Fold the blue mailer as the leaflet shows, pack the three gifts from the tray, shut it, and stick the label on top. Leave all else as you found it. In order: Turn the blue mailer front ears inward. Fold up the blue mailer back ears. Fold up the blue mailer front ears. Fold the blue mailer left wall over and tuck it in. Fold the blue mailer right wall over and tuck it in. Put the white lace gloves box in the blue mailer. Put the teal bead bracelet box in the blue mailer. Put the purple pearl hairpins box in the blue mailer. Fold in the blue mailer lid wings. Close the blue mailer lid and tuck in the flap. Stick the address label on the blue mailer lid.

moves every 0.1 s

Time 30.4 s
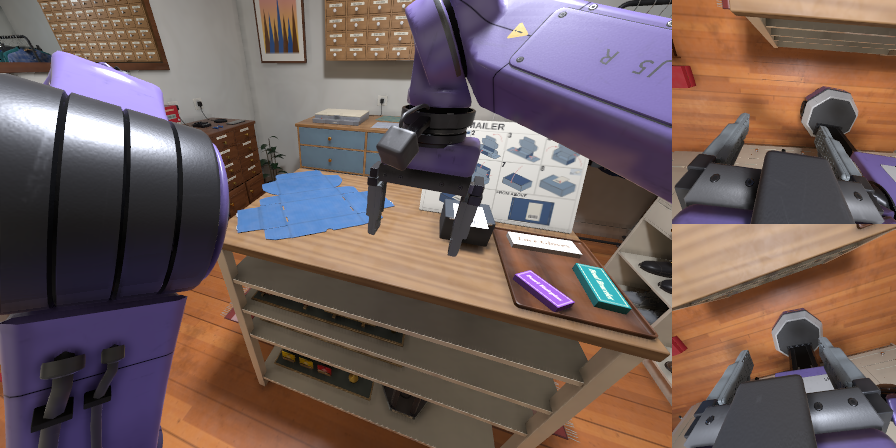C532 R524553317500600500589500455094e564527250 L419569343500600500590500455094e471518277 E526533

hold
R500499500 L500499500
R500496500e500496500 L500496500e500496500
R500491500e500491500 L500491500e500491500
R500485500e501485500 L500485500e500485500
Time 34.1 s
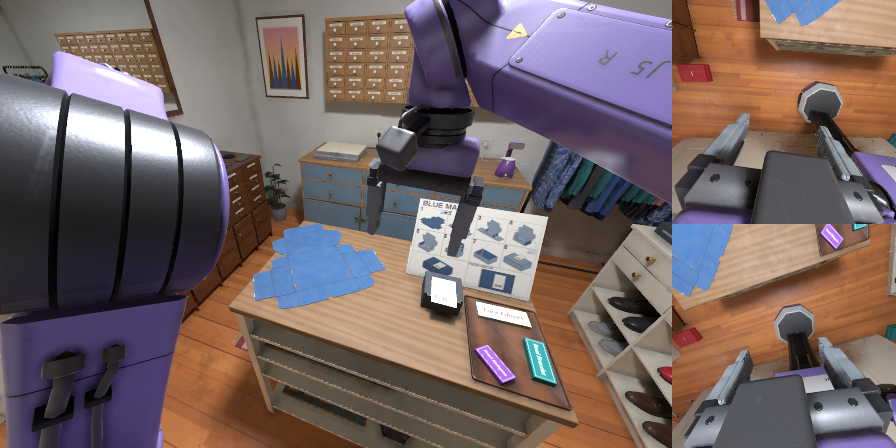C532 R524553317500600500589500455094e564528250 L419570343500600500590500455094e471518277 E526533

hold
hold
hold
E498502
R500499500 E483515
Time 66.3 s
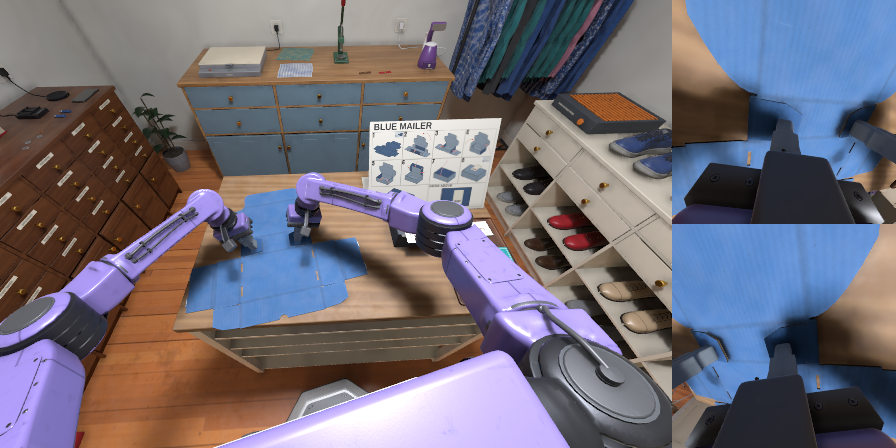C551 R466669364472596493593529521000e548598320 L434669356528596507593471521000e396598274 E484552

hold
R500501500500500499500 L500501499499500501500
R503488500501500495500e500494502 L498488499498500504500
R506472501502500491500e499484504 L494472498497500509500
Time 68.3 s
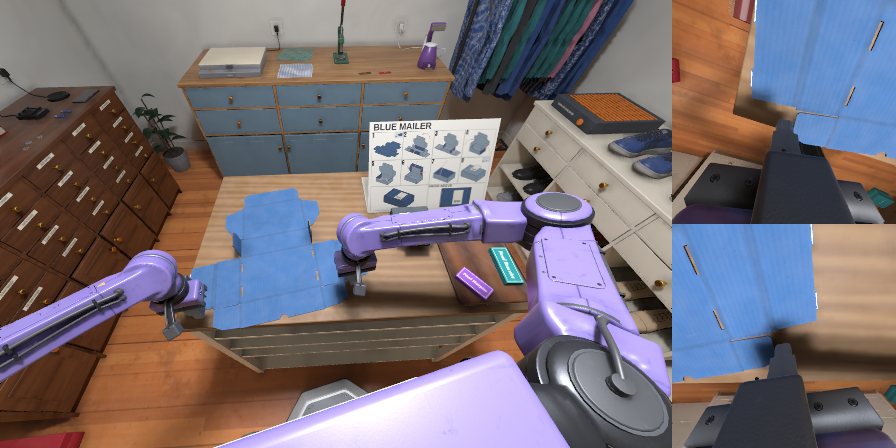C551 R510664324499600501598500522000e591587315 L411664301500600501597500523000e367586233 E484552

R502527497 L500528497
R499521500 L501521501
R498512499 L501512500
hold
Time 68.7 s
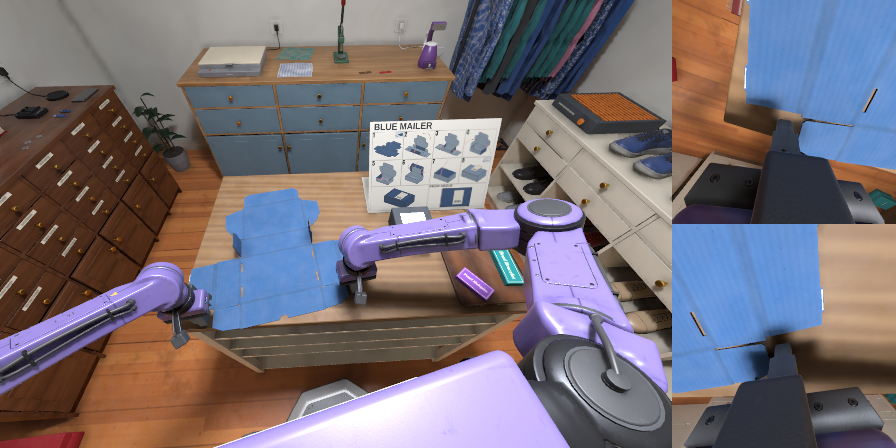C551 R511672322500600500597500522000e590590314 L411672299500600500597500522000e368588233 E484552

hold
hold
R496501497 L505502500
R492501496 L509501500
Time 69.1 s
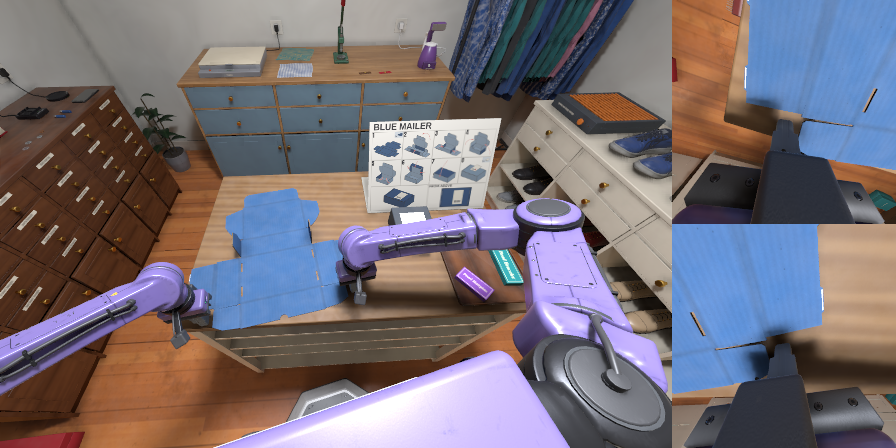C551 R510672323500600500597500522000e589590314 L411672300499600501597500522000e367588234 E484552

R489501496 L512501500
R490500498 L511501501
R493500499 L508501502
R495500499500500501500 L506501502500500498500
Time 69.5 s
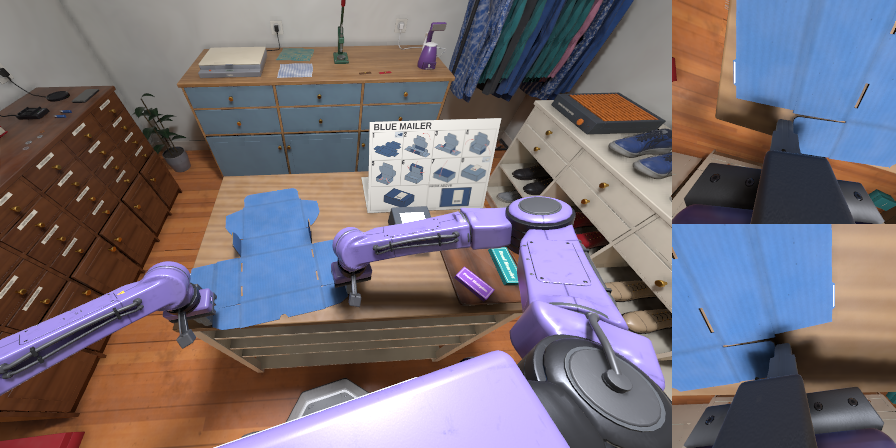C551 R507672322500600500597500522000e587590316 L414672300499600500598501522000e368588236 E484552

R496499500499500506500 L505500501501499494500
R496498500498500512500 L505499501503499488500
R495497499496500516500e527506484 L506497501504500484500
R496496499496500517500 L506496501504500482500
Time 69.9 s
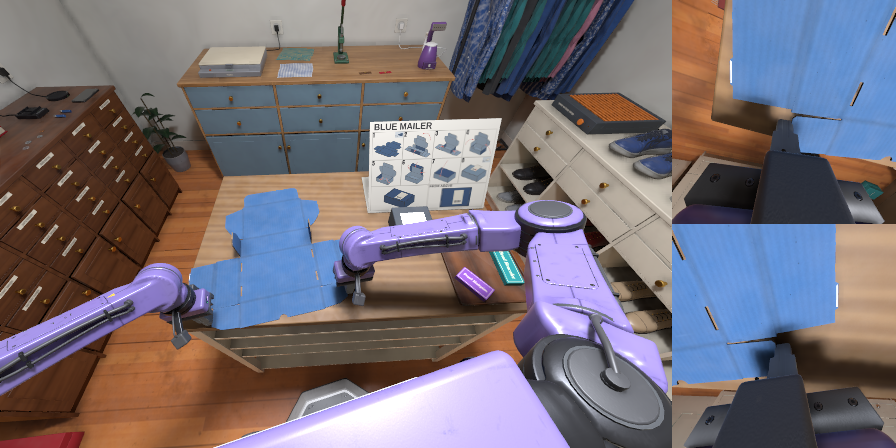C551 R507672321490599498597510522000e592591313 L415672300510599503597490523000e367588232 E484552

R495494499496500516500 L506495501504500484500
R495493499497500513500 L506493501503500486500
R493491498498500510500 L507491502503500490500
R493489498498500508500 L508489502502501492500
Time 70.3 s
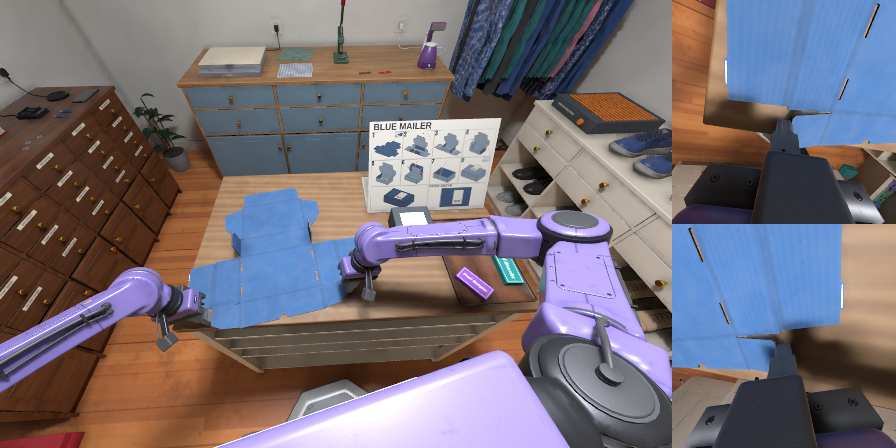C551 R506669321474596494594526522000e599592308 L415669300526596506594473522000e366586226 E484552

R491488498 L509488503
R490488497499500504500 L510488502501501496500
R489490497499500505500 L512489503501500494500
R488493497498500509500 L513492503502500491500
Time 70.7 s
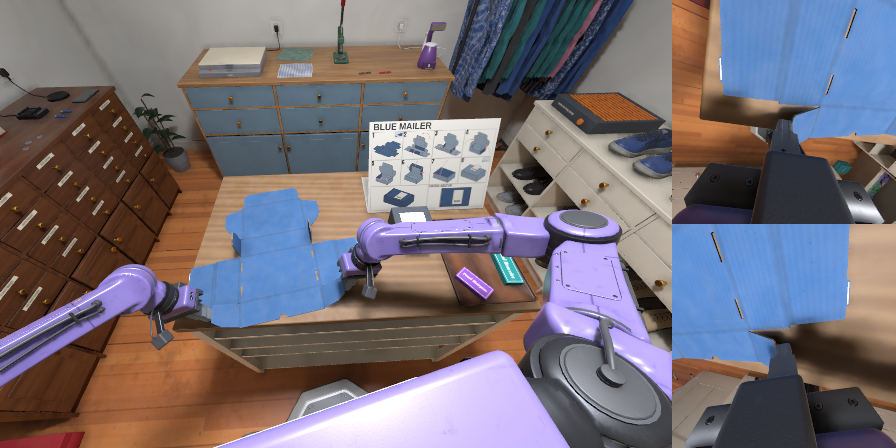C551 R504665321469595493593531521000e600590308 L417665301530595508593469522000e365585225 E484552

R486495497497500512500 L514494503503500488500
R488496498497500513500 L511495503503500487500
R489495498498500512500 L513495503503500488500
R488494497498500510500 L515495503502501490500
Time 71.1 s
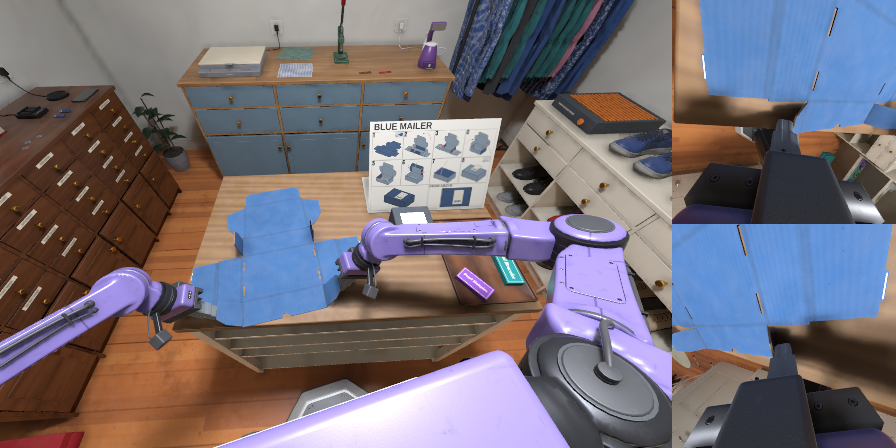C551 R500663320456589490587545520000e602591306 L422663301544589511587455520000e366585223 E484552

R483494496e496506501 L520495504e500506505
R477494495499500503500 L524495506501500497500
R471496493 L529497507
R469499493 L530499507500500500500
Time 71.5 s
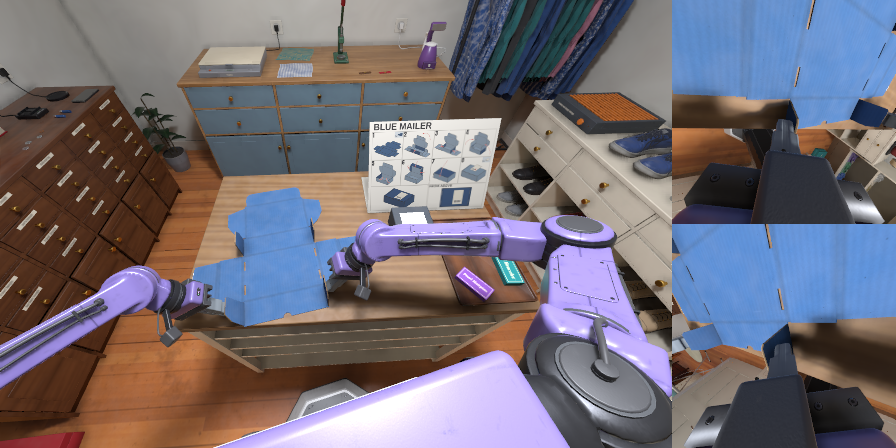C551 R492661318451587489584550520000e599593308 L430661303549587512584450520000e366587226 E484552

R470505492501500498500 L530505507499500502500
R472509494501500496500 L528510506499500504500
R475514495502501491500e464508517 L525515506498500508500
R479517496503501488500 L521517505497500512500e511509533
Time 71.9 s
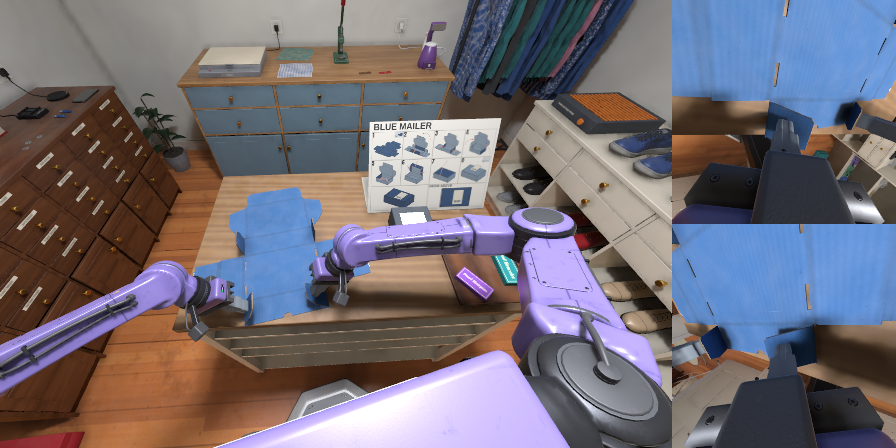C551 R482664316456589489587546520000e587595314 L440664306545589511587454520000e368590235 E484552

R484517496504500485500 L516518504496500516500e512508534
R489515498504500485500 L511515503497500516500e513507531
R494510499503500489500 L507510502498500511500
R497506499 L503505501
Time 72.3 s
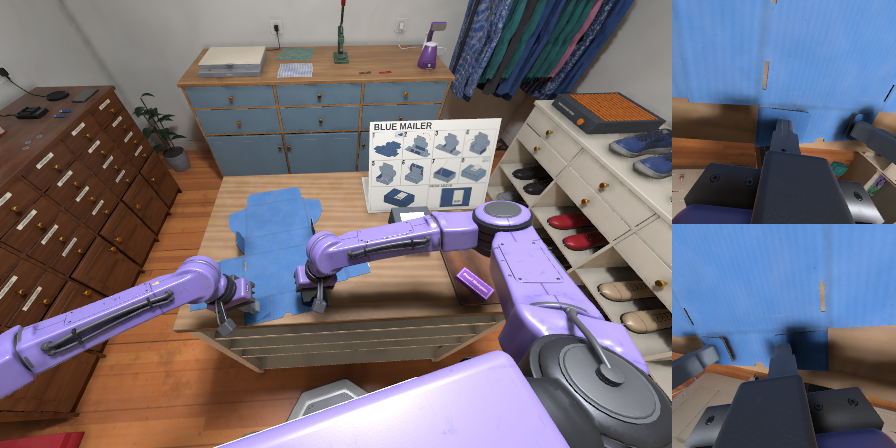C551 R477669315472596494593529521000e574596319 L445670307528596507593471522000e373592247 E484552

L501503500
R500502499499500499500 L500500500500500500500
R502488500500500495500 L498488499499500504500
R506472500501500491500 L495472498498500509500
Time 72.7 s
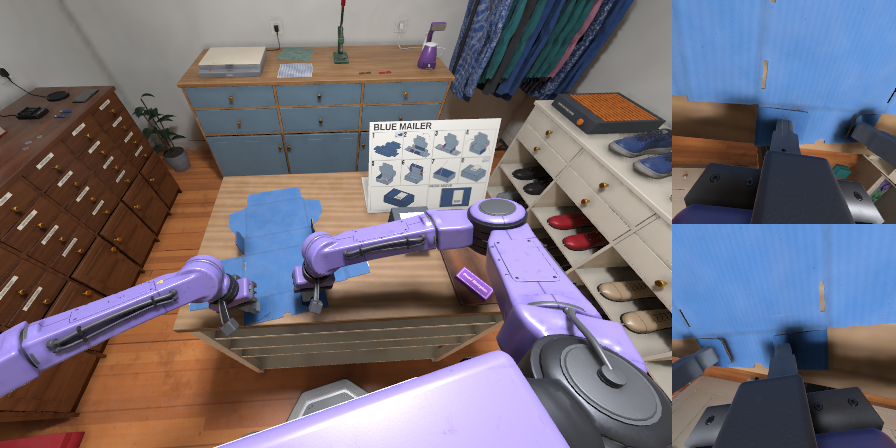C551 R477669314475597494594525521000e572595320 L445669307525597506594474522000e373592247 E484552

R513457502503499487500e492467509 L489458497497500513500
R519453502504498486500e494465507 L484454497497500514500
R518463501503492489500 L482463504497500511500
R513477498502484493500 L483475514498500508500
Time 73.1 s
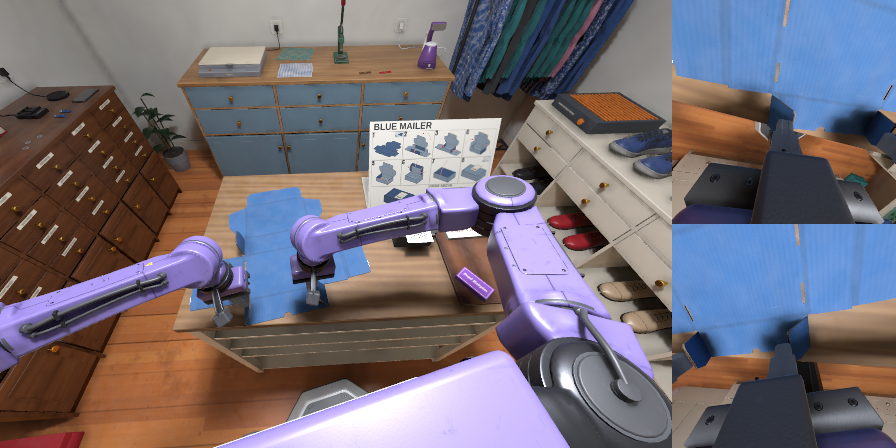C551 R482654315490599498596510525000e570584323 L440654306510599504597490523000e373583250 E484552

R509490494502473496500 L484487530498500505500e509494517
R508496491502464497500 L486494542498500504522e514499524
R508498490502459498500e503506499 L496497546499500503500e518503528
R508499489501458499500e504507498 L509500542500500503540e523500534
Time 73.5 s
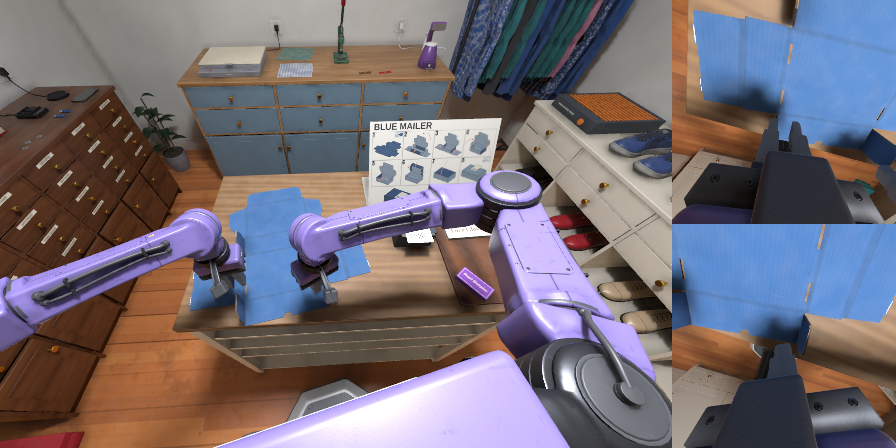C551 R486651313495600498579505561000e571582322 L435651319504600501597496523022e377581258 E484552

R508498488501458499500e504507498 L527501536500500503540e530501539
R509498488502457499500e503505499 L538504531500500503540e536502539
R508498489502457499500e503505499 L540512525500501502528e536507535
R508499490502457499500e503505499 L534523519e531511526
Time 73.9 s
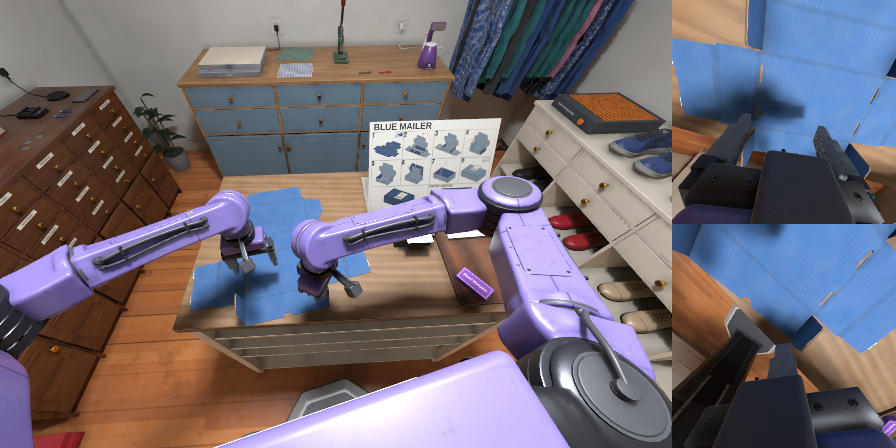C551 R488650309497600498538503593000e572585322 L446653331501600500597499523090e388582271 E484552

R507499489502459498500e502505499 L521536512500500501500e523519516
R506499490502461498500e502505499 L511544506e516524508
R505502492502468499500e503505499 L503542501
R503508495501476499500e502507499 L501534499
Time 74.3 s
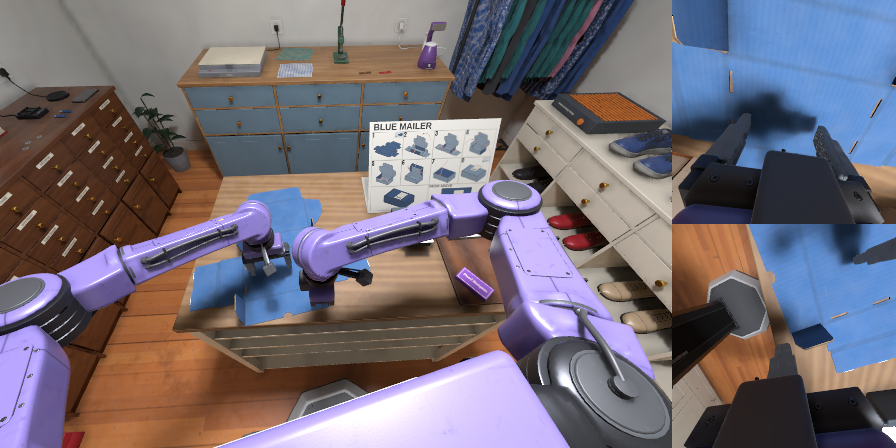C551 R491650305499600500490500600000e573587321 L452666334500600499597500523090e396590276 E484552

R502517499500486500500e502511498 L500524499
R501523502e499515497 L501517500
R500519502500498500500e500514497 L500510500
Re499506499
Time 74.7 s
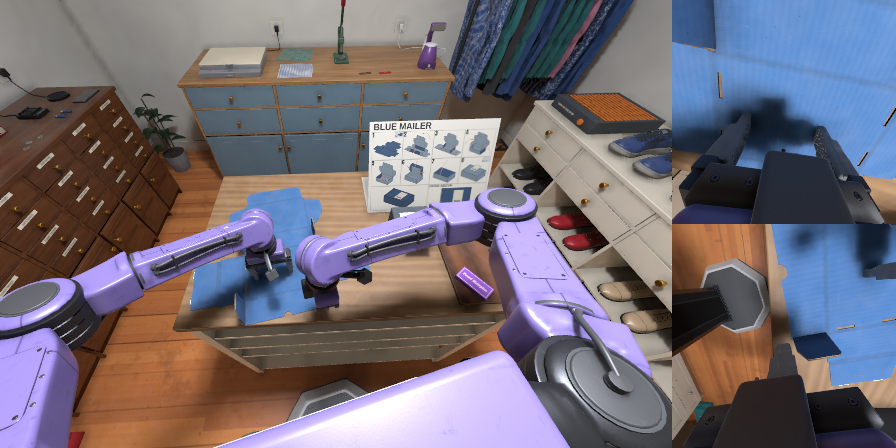C551 R491657305500600500477500597000e573591321 L452671335500600500597500523090e396592277 E484552

L500509500500500500500
hold
R500500502
hold
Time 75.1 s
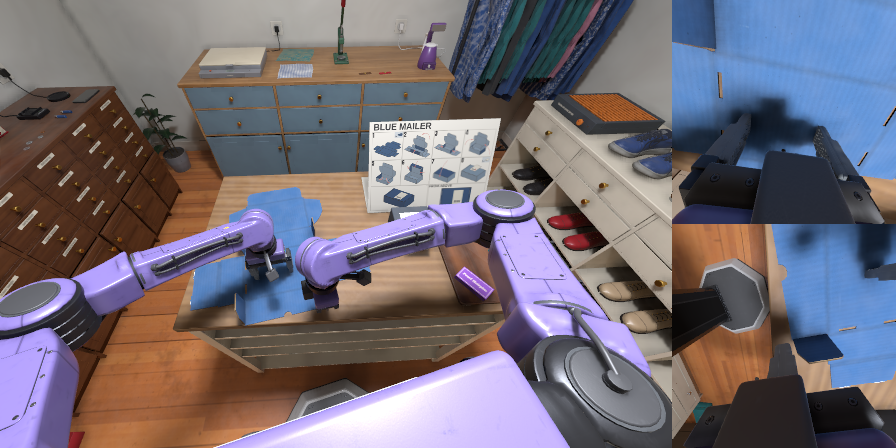C551 R491657306500600500477500597000e573591321 L452671335500600501597500523090e397592277 E484552

R504501505
R507501508
R506500511
R502499513
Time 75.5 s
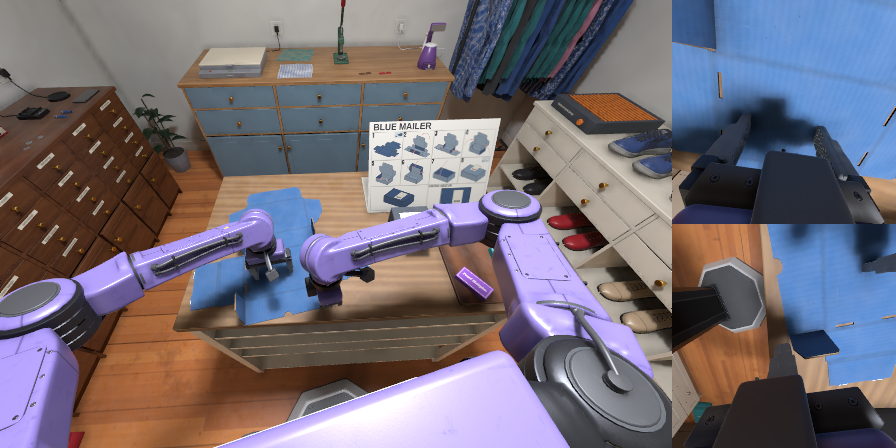C551 R493657308500600500477500597000e575591321 L452671335500600501597500523090e396592277 E484552

R498495516
R496491519e499497501
R494488524500501500500e498497501
R494488528
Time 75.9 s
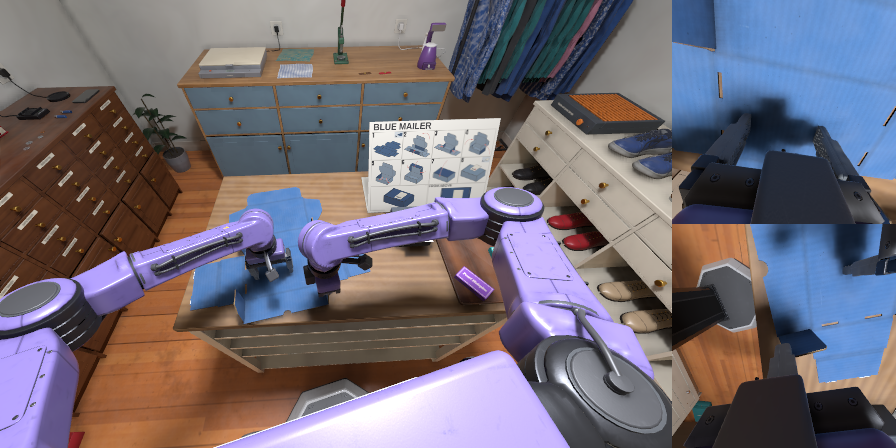C551 R492654314500600500478500597000e575590321 L452671335500600501597500523090e396593277 E484552

R493491532
R493494534
R492499535
R492504535e493505501
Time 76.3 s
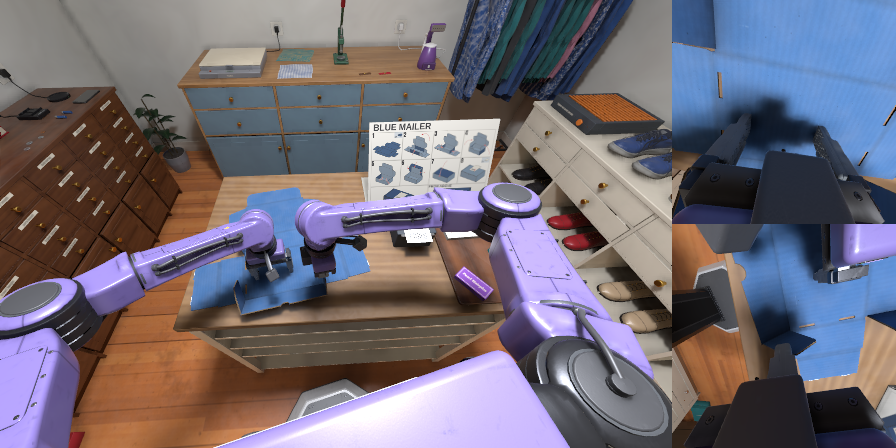C551 R489651325500600500478500598000e573588322 L452672335500600501597500523090e397593277 E484552

R493508534
R494511531
R494513528
R495514525
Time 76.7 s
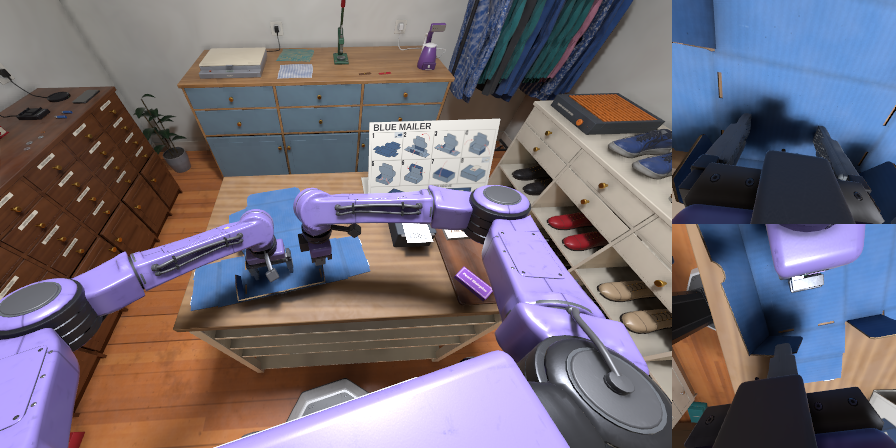C551 R487654335500600500478500598000e570590322 L452672335500600501597500523090e397593277 E484552

R496514520
R498513514
R499511508
R499507505
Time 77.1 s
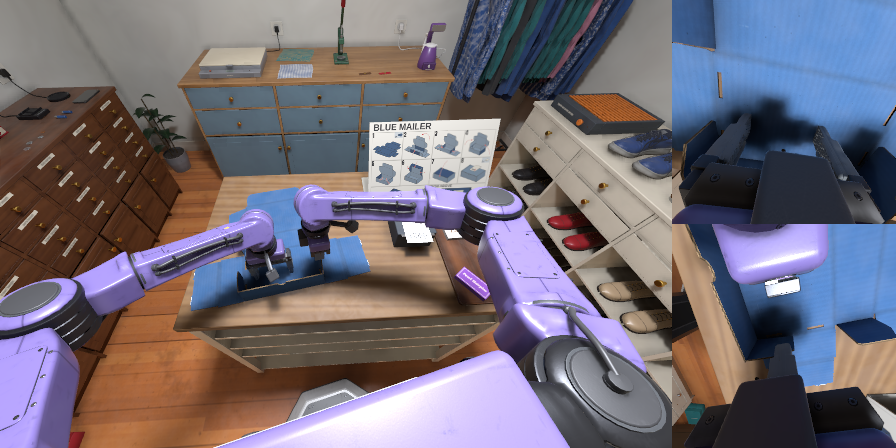C551 R486656339499600500478500598000e568591323 L452671335500600501597500523090e397593277 E484552

R498497511e497503500
R495488522500499500540
R492484537500500500540
R489486547500500500540
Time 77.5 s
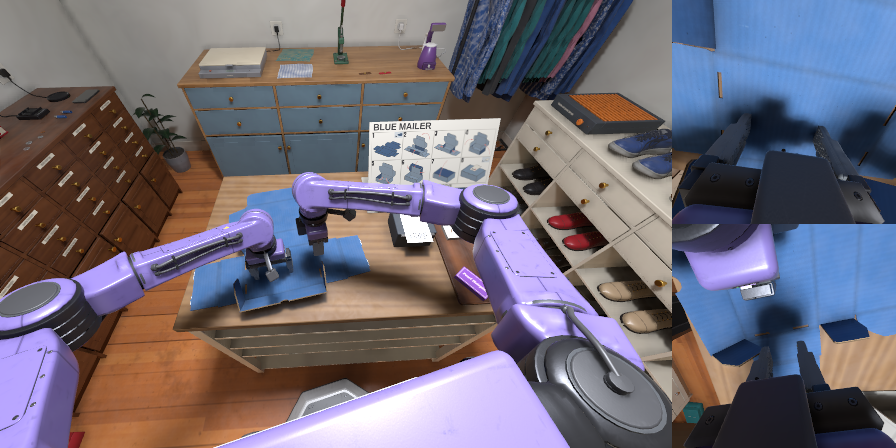C551 R484652347500600500478500598045e565590323 L452671335500600501597500523090e396592277 E484552

R488491552500500500540e471498503
R488496552500500500540e469501501
R491505542500500500519e471504500
R493512530e479506498
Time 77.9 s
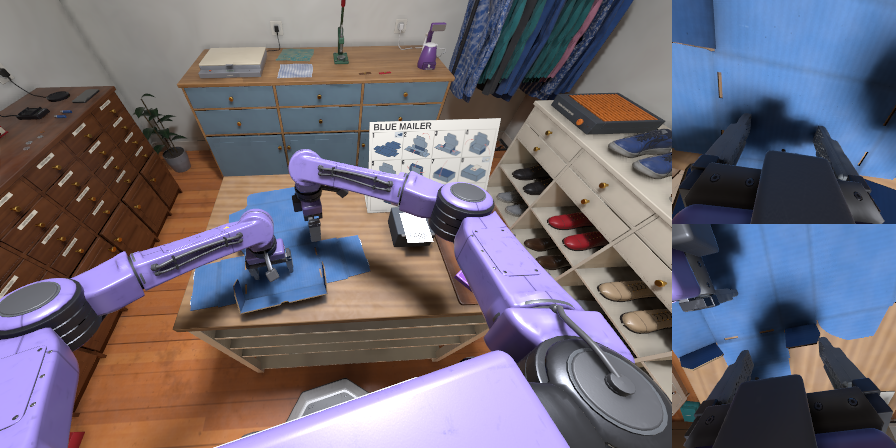C551 R480651364500600499478501598093e554589324 L452671335500600501597500523090e397592277 E484552

R497520514
R499523502
R501519495
R502510492500500500500
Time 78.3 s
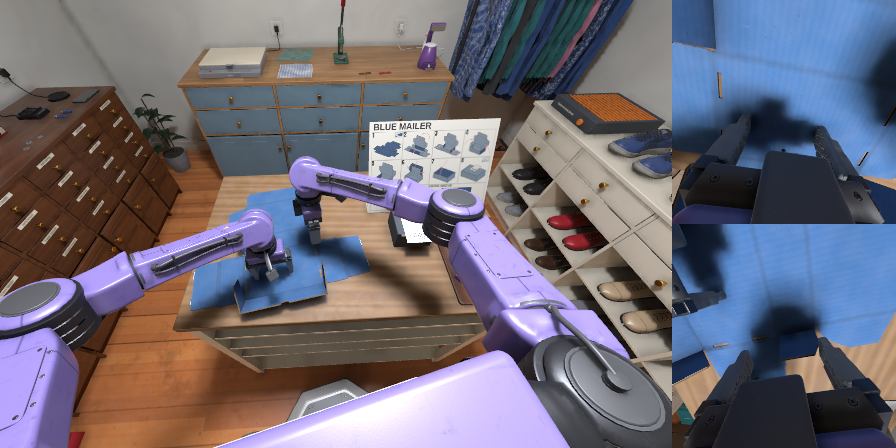C551 R480657364500600500478500598094e552592323 L452671335500600501597500523090e397592277 E484552

R503499490497500499500
R503491485494500499500
R504487480490500498500
R505487476487500497500e501496501
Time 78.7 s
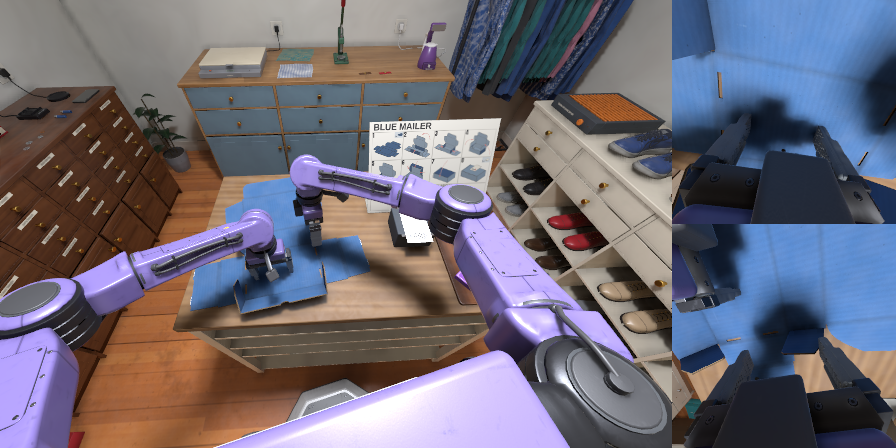C551 R481653360501600494478506597094e554590323 L452671335500600501597500523090e397592277 E484552

R505488474484500496500
R506491473484500496500
R506494472484499496500
R507497471486499497500
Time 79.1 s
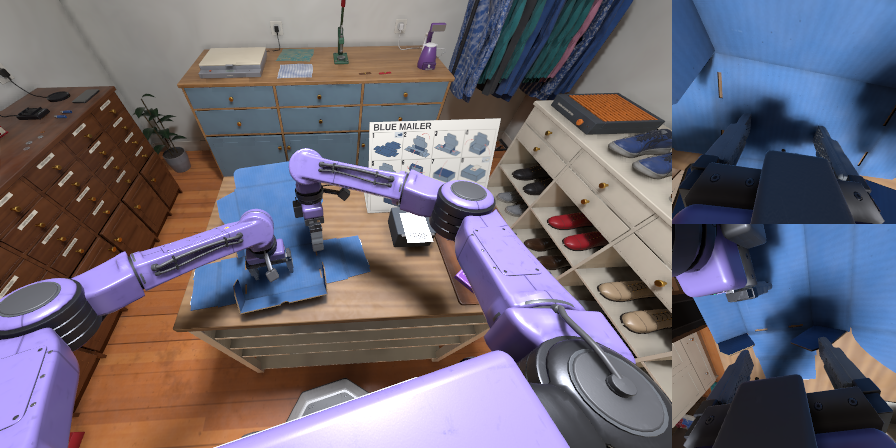C551 R483649350505597478478522595094e554588324 L452671335500600501597500523090e397592277 E484552

R506501472488500497500e506502499
R506504473491500498500e509504499
R506508474e510507499
R506512476
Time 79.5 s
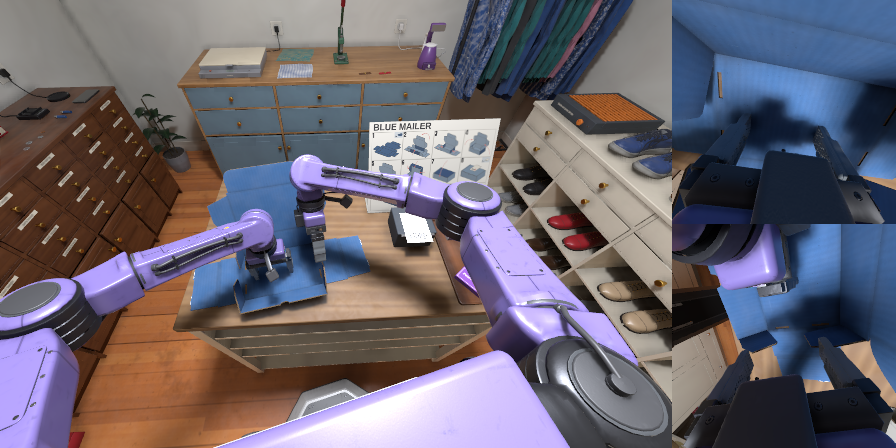C551 R485649341506595471479530593094e557589324 L452671335500600501597500523090e397592277 E484552

R505515479497500499500
R504516483498500500500
R502514491502500500500
R501512498505500501500
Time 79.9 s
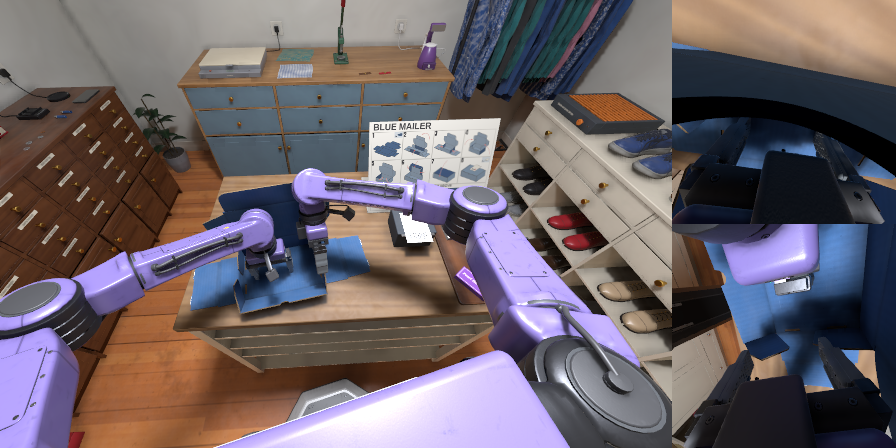C551 R487653336506596472479528593093e561591323 L452671335500600501597500523090e397592277 E484552

R499510505505500501500
R499509509502500501496
R498510513501500500500
R497512516501500500483
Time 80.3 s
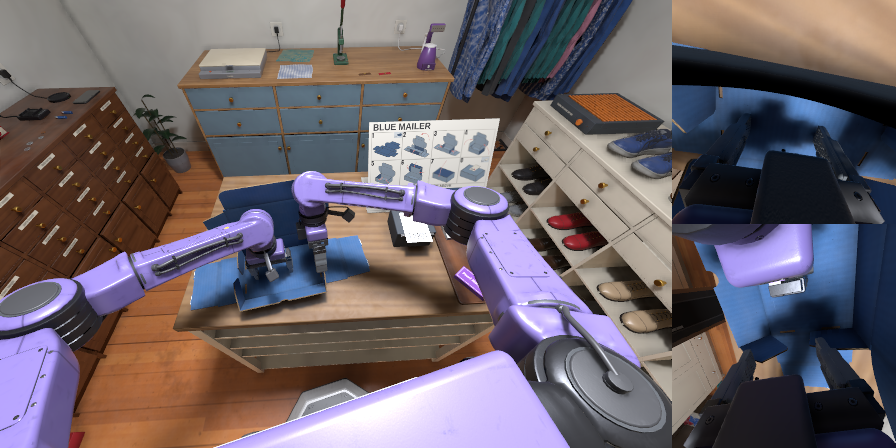C551 R486654338505597477479524595074e562591324 L452671336500600501597500523090e396593277 E484552

R497514516505500501500e499509498
R498516513509500502485
R499518512512500502500
R500517508512500502500
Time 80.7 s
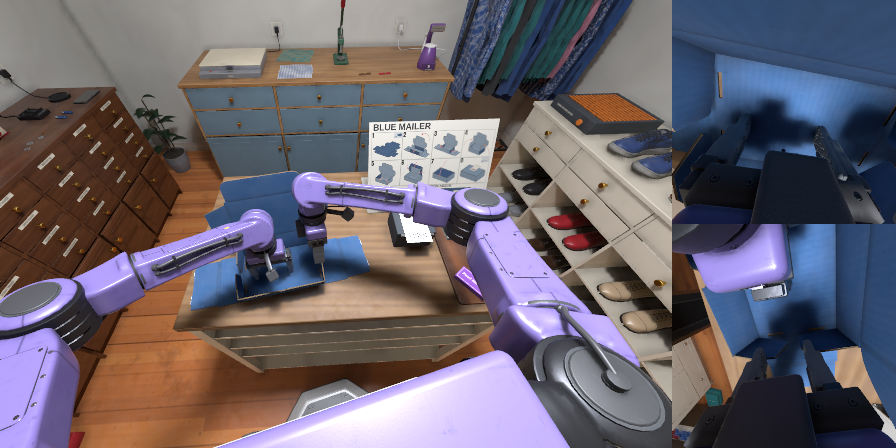C551 R485655342502599487478513597052e562592324 L452671336500600501597500523090e396593277 E484552

R500518507513500502500
R500519506512500503483
R501519504508500502500
R501513501504500501488
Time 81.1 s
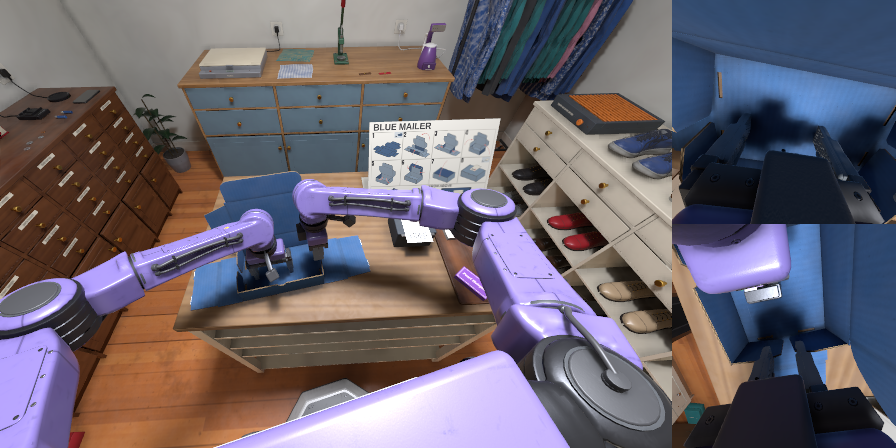C551 R485657343500600500478500598020e565592323 L452671335500600501597500523090e397593277 E484552

hold
R500509500500500500496
hold
R500508501
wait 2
